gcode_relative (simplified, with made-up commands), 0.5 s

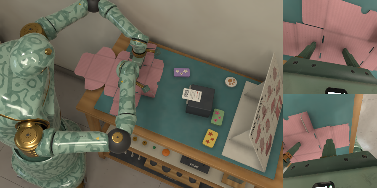R 499 -8 88, 1 0 -100, -41 -91 -1, 0. L 573 181 27, 1 -1 -100, -42 -91 0, 88. Base. Camera 437 -708 1358, 8 48 -87, 99 -14 1

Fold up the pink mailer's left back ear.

T1 G91 G1 X-92.7 Y31.1 Z-39.3
T2 G91 G1 X0.0 Y0.0 Z0.0 A0.0 B0.0 C0.0 S88.0
